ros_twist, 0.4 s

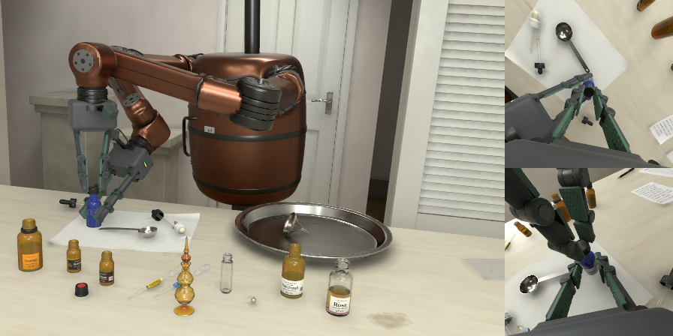R 649 298 36, 70 37 -62, 47 -88 0, 31. L 653 299 106, 0 0 -100, 99 -15 0, 23. Camera 1019 1365 415, -59 -77 -23, -80 59 6

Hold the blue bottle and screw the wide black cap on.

right_twist: {linear: {x: 0.000, y: 0.000, z: 0.000}, angular: {x: 0.00, y: 0.00, z: 0.00}}
right_gripper: {position: 0.000}
left_twist: {linear: {x: -0.002, y: 0.001, z: -0.002}, angular: {x: 0.01, y: 0.00, z: -1.89}}
left_gripper: {position: 0.000}
